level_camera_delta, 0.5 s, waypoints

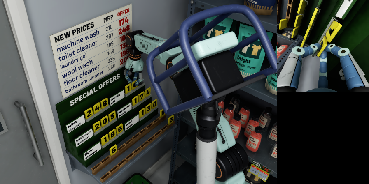R -21 891 1186, -3 100 2, -71 -4 70, 4, tips 0 -14 147, 7 5 146, -6 5 146. Base. Camera 1954, 0 63 78, 100 0 0

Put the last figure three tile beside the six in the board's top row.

R500500500500500500515t500497500i508504500m491504500 B500500500
